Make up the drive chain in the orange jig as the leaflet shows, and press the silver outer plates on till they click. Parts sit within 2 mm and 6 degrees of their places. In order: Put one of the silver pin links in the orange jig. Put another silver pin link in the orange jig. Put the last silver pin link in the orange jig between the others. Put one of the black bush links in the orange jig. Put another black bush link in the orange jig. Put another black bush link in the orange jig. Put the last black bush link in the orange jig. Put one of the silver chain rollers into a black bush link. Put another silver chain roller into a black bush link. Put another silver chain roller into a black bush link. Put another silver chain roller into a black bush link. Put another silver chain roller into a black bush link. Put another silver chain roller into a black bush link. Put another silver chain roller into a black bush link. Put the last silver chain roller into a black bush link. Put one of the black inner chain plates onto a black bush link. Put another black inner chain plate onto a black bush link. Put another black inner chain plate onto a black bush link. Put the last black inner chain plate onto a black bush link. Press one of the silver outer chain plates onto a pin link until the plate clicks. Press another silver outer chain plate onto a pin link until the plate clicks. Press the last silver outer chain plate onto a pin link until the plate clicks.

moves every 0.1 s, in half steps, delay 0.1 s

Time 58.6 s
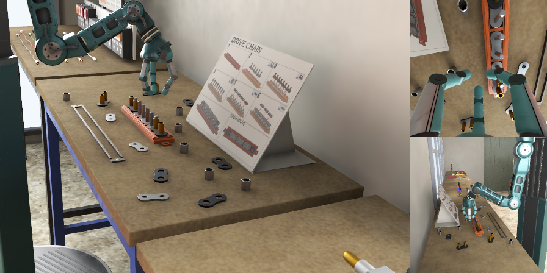C521 R466616656501600493402502518034t500475652i522513653m478512653e390584644

R491502607506476501500
R491502607506476501500
R491504607504476502500
R492504609504476502500
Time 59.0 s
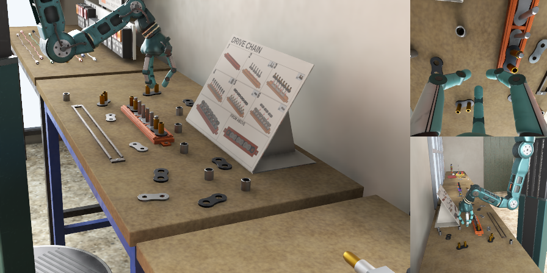C521 R464616680501600495400501500034t500475652i522513653m478512653e394583649

R494506607506476501500
R493508606506476501500
R492510604506476501500
R490512601506476501500
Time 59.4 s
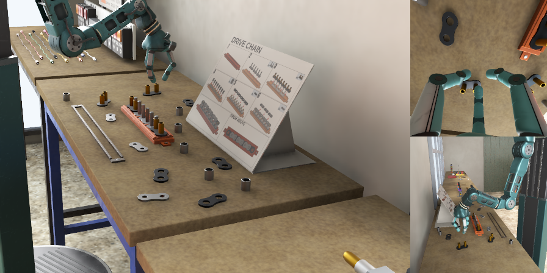C521 R463618704500600498402500482034t500475652i522513653m478512653e399581658

R492514585503480501500
R495516567503484501500
R498522542
R499524517502496499500
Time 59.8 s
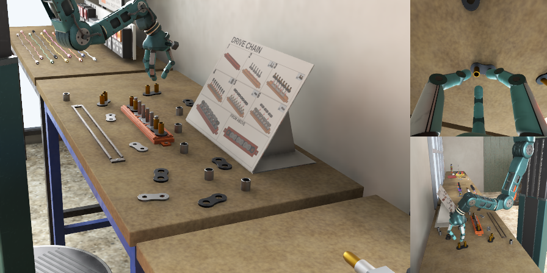C521 R461621721500600499405500468034t500475652i522513653m478512653e402577666

R499516503
hold
hold
R500500500
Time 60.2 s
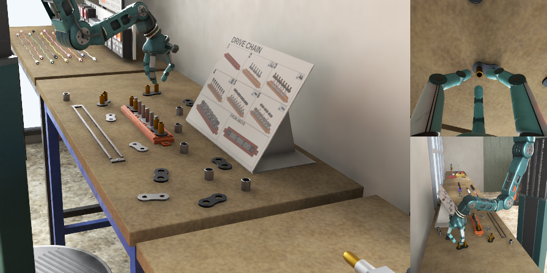C521 R461624722500600500405500467034t500475652i522513653m478512653e402577667

R500502500t500503500i497498500m503498500
R501514497t500505500i495497500m505497500
R500526496
R501526497t500505500i495497500m505497500
R502520499t500505500i495497500m505497500
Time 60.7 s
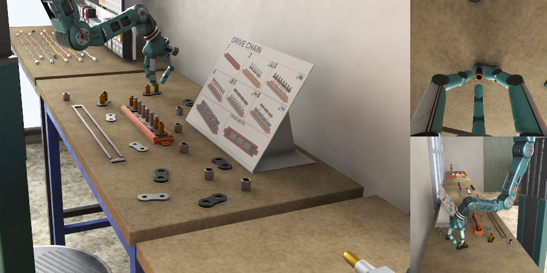C521 R461627722500600500405500467026t500479652i518511653m482510653e402578666

R500510500t500505500i495497500m505497500
Rt500505500i495497500m505497500
Rt500505500i497498499m505497499
Rt500501500m502499499
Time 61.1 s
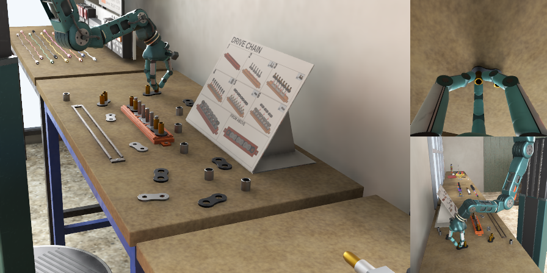C521 R461630722500600500405500467014t500484652i514508653m487507653e401578666

Rt500506496i490494494m509495494
Rt500512493i482490489m517490489
Ri483490490m516491490
hold
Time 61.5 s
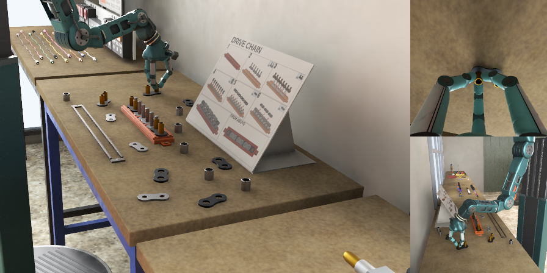C521 R461630722500600500405500467011t500486652i512507652m489506652e401578666

hold
R500498500i484491491
R500490500
R500478500
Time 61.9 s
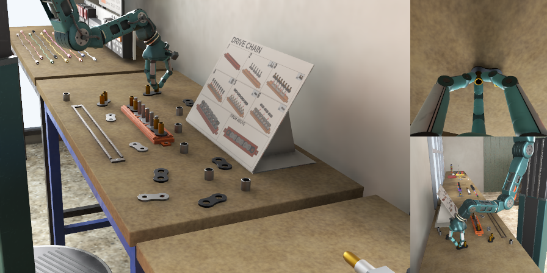C521 R461630722500600500405500467011t500486652i512507652m489506652e401578666

R501466502
R500460500
R500472500501498502500i483490490
Rt500513493i481489488m518490489
